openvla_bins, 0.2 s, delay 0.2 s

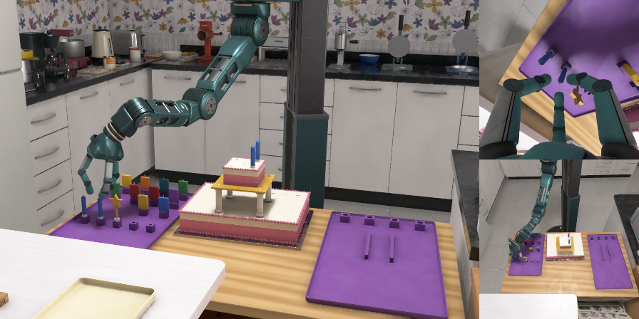R -383 86 1592, -18 98 13, 98 18 3, 30, tips 0 -24 152, 20 12 153, -20 12 152. Base. Camera 653, 1 -96 -29

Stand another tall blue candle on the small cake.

128 142 131 128 126 127 21 128 132 127 124 126 127 132 125 127 128 128 128
